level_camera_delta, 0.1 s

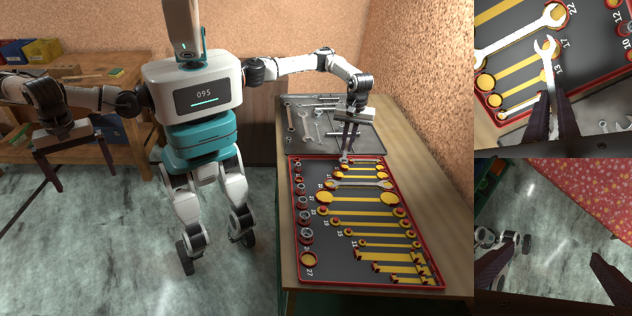R -444 529 597, 0 100 0, -90 0 -43, 128. L 381 690 899, -1 100 -2, -93 0 38, 12. Base. Camera 787, -3 63 78, 100 5 0

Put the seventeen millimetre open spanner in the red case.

R500500500 L511500482501534500489 B500500500
